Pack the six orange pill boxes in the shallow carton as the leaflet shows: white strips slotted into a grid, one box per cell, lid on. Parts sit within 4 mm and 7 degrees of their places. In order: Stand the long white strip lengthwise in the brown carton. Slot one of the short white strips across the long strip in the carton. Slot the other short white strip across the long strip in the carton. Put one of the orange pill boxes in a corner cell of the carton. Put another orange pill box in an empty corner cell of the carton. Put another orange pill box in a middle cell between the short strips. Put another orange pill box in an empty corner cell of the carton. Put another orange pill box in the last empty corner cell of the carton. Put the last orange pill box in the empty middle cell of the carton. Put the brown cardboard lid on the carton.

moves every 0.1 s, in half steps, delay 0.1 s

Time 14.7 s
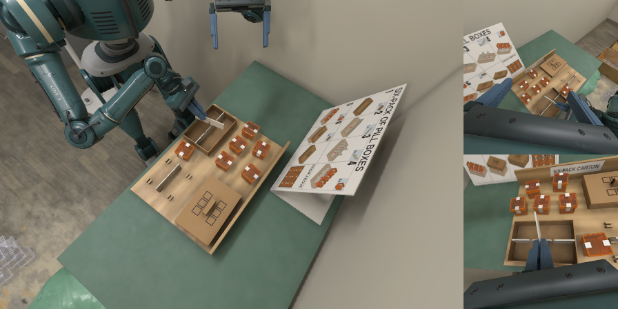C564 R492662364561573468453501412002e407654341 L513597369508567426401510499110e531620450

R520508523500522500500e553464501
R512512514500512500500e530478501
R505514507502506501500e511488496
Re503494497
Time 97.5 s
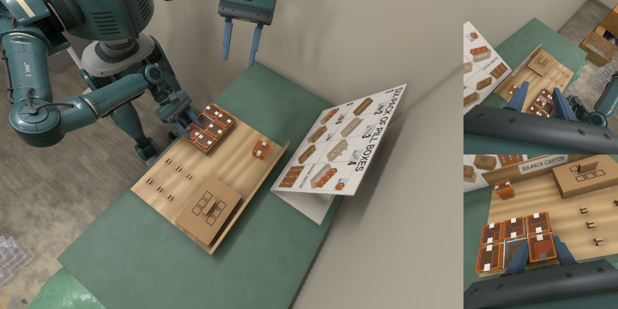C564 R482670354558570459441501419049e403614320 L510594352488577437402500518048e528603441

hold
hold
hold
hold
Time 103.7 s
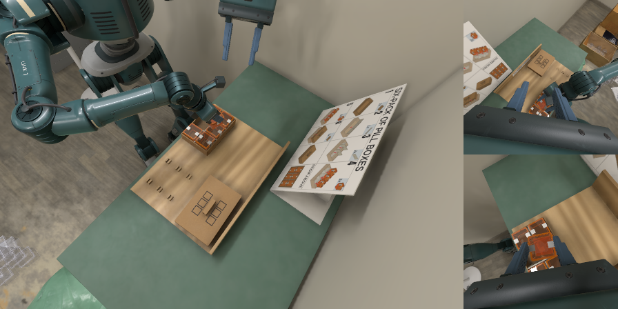C564 R498654363539586533566499425049e405613321 L510594352488577437402500519048e528603441

R462506518502470501500
R470510515500476500500
R481512511500486500500
R492512504500494500500
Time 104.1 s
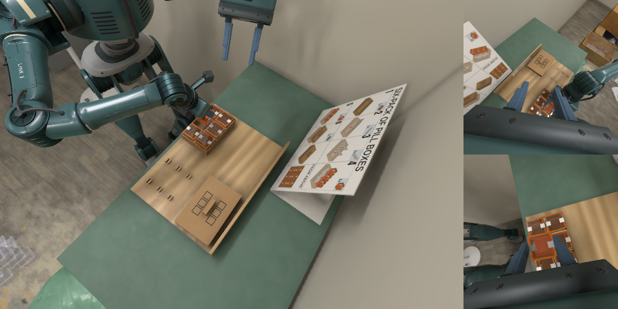C564 R490656367531586540580499440049e402615320 L510594352488577437402500519048e528603441

hold
R500504500
hold
hold
hold
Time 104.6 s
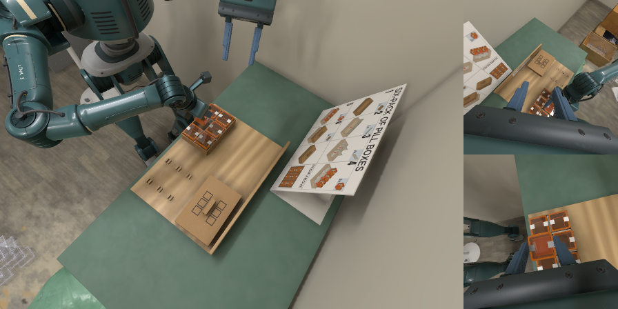C564 R490657367531586540581499441049e402616320 L510594352488577437402500518048e528603441

R500512500
R498524499
R498536499
R500542497
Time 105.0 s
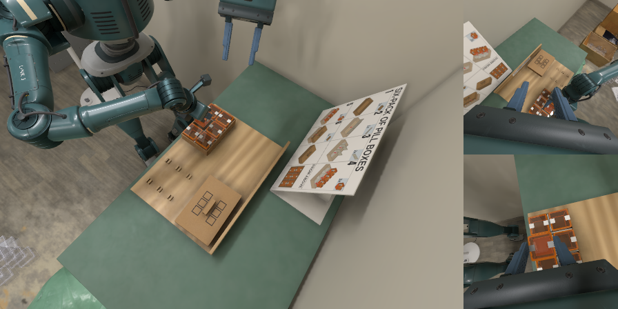C564 R489660367531586540581499441049e402617320 L510594352488577437402500518048e528603441

R500542500
R500534500
R500520500
hold
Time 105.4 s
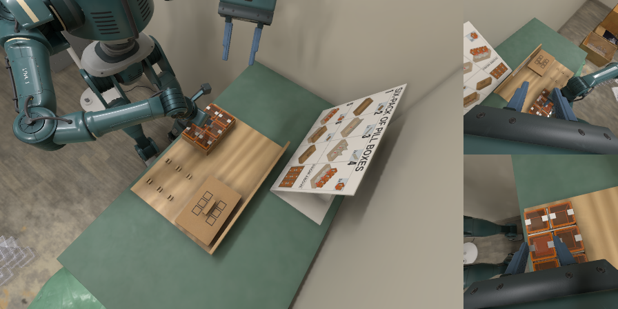C564 R490669367531586541581499441049e401622321 L510594352488577437402500518048e529603441

hold
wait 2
R500498500500500500510
R500500500500500500506
R500500500e503492500
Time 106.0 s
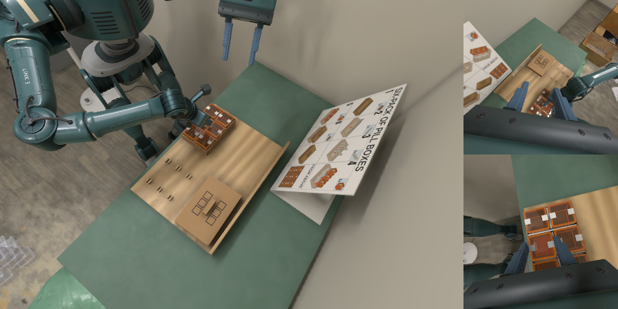C564 R490669367531586540581499441055e401622321 L510594352488577437402500518048e529603441

hold
hold
hold
hold
R498476493
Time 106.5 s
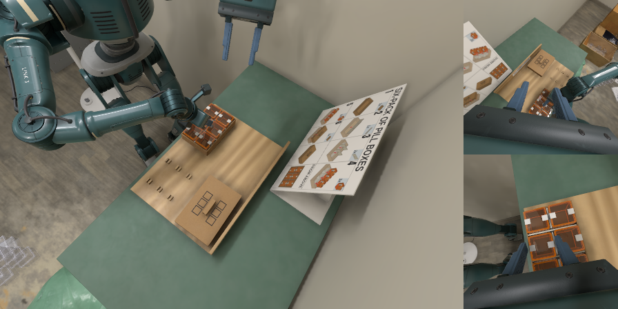C564 R490669367531586540581499441055e401621321 L510594352488577437402500518048e529603441

R495454483500504500500
R498454465503516497500
R502468450507528495514
R504482441507534495500
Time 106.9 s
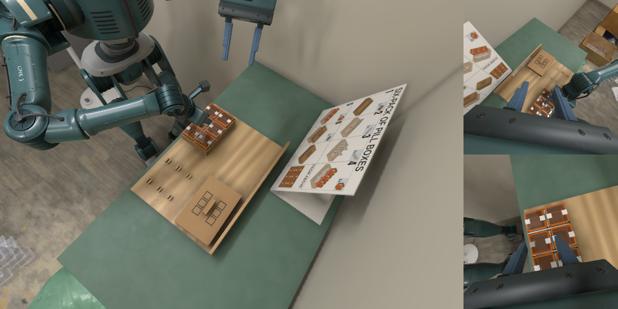C564 R489661361535585539576499435055e396617319 L510594352488577437402500518048e529603441

R505492440507534495500
R506498441506536492500
R505500440505536491500
R506500441505536491500
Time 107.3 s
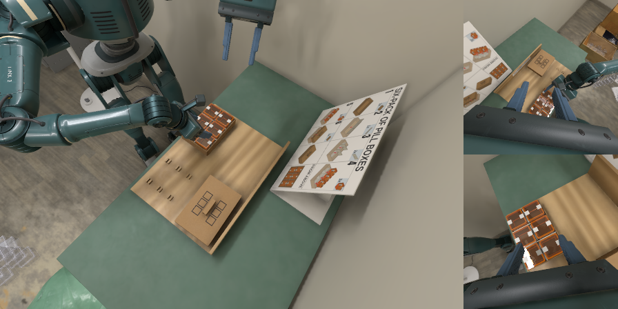C564 R490659349548581532556500417069e388618317 L510594352488577437402500518048e529603441

R506500441505536491500
R508500439503536493500
R506500441503534493500
R505500440502536491500
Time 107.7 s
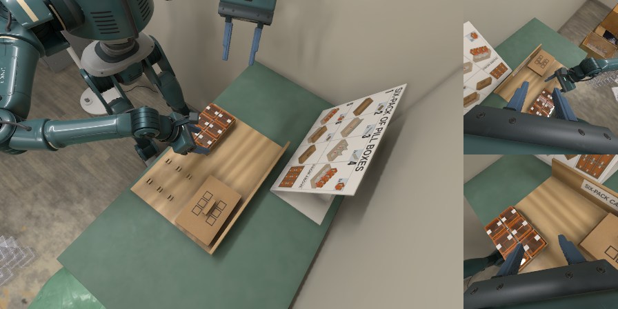C564 R492659336560577520532500405069e383618316 L510594352488577437402500518048e529603441

R505500440502536491500
R506500441500536490500
R506500441500536490500
R506500441500534490500
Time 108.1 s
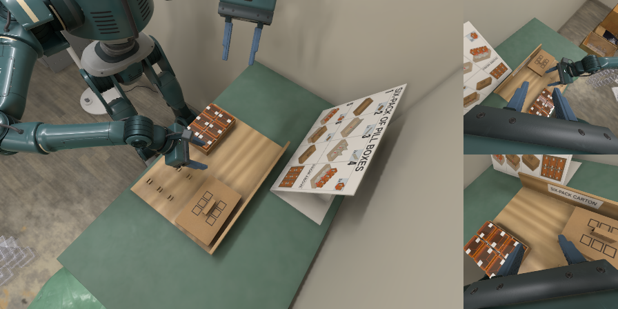C564 R493659323569572504506500400069e380619316 L510594352488577437402500518048e529603441

R505500440499536492500
R506500441498536490500e500500500
R506500438498536490500
R506498441498536490500
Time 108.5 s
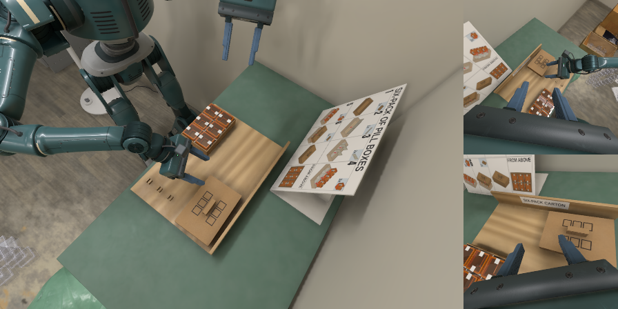C564 R494659310573567485480500402069e379620316 L510594352488577437402500518048e529603441

R505500443496536492500
R505500443496534492500
R506504445496532492500
R506506454495528493500
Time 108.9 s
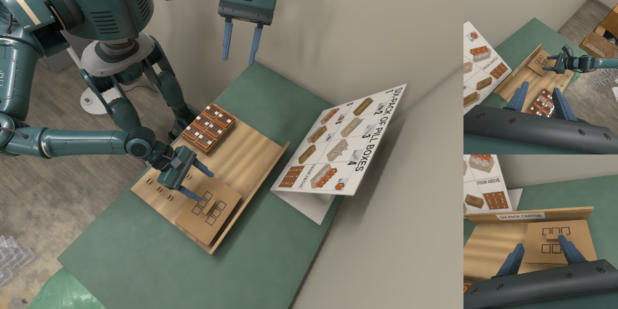C564 R495659297570562465455501411069e382623317 L510594352488577437402500518048e529603441

R506510461495522496500
R506510477497512497500
R503512490
R503508497500502500500
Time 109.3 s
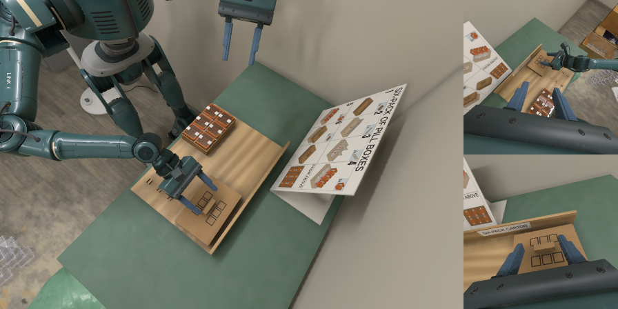C564 R497661290567559455444501417069e385626318 L510594352488577437402500518048e529603441

hold
hold
hold
hold
R505518494
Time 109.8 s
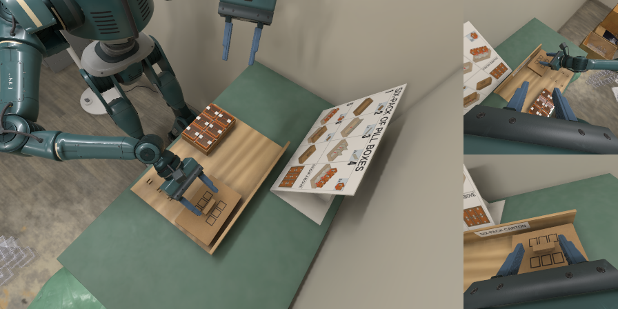C564 R497661290566559455443501418069e385626318 L510594352488577437402500518048e529603441

R510536490
R513544490
R512538492500500500460
R507524495500500500460
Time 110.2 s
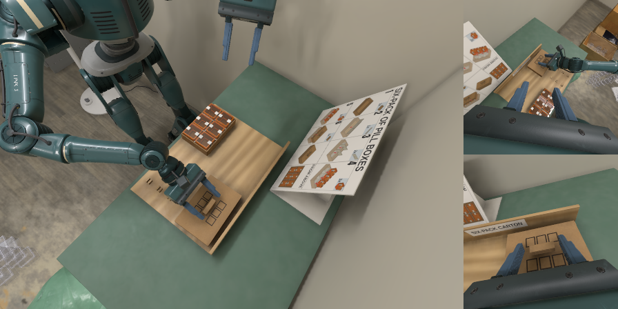C564 R499669288566560455443501418069e387629319 L510594352488577437402500518048e529603441

R501510498498500499460
R500502500498500499460
R500500500500500500460
R500500500500500500490
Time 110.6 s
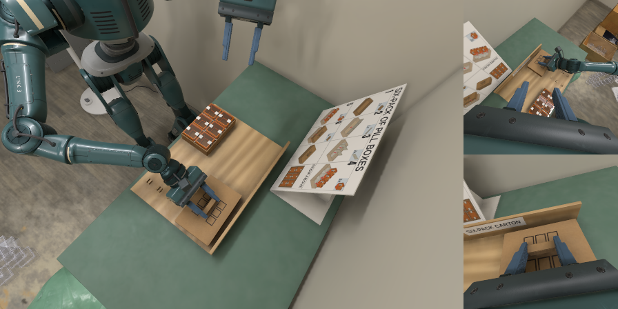C564 R500671288567559454443501418050e388631320 L510594352488577437402500518048e529603441

R500500500500500500490e500492497
R500500500501500498490
hold
hold
